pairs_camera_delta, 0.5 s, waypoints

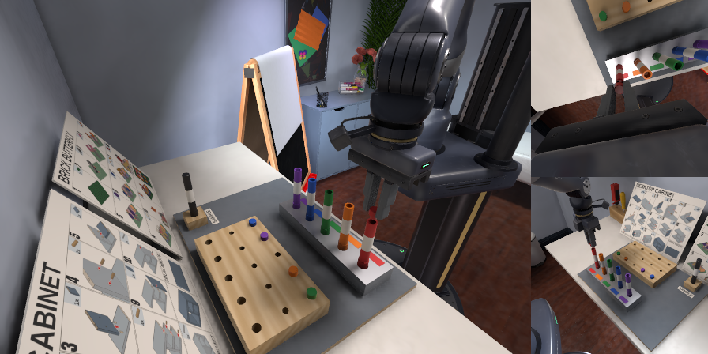R 186 51 449, 3 85 52, -50 -44 75, 17. Base. Camera 471, -3 -85 -52

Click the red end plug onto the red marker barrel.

position x=+1 y=+3 z=+3 rotation rx=+0.5 ry=+0.3 rz=-0.2 grip=-17 | base forward=+0 left=+1 turn_left=+0.0
